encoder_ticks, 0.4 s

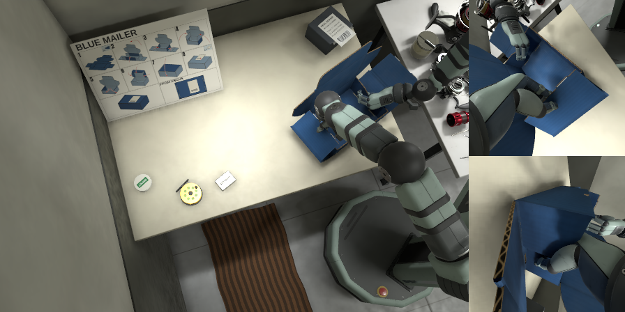R joints 105 31 0 115 -52 32 -146, 487 -213 38, 72 -19 -67, 26 97 0, 0, tips 14 28 105, 17 38 104, 3 39 101, -10 38 100. L joints 117 -15 14 69 -11 -44 -75, 529 -1 113, 9 38 -92, 21 90 39, 0, tips 12 -30 104, 19 -41 105, 3 -42 104, -11 -42 102. Torso joints 755. Base. Camera 478 509 1291, 18 -22 -96, -80 -60 -1
3240,2405,2044,3358,1455,2416,387,0,14,28,105,17,38,104,3,39,101,-10,38,100,3380,1873,2209,2837,1918,1542,1190,0,12,-30,104,19,-41,105,3,-42,104,-11,-42,102,755,0,0,2048

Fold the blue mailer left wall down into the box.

3236,2406,2046,3356,1452,2416,384,0,15,46,99,17,34,102,4,34,98,-9,35,98,3382,1897,2212,2844,1903,1545,1182,0,15,-51,96,16,-30,100,4,-41,102,-10,-36,99,755,0,0,2048
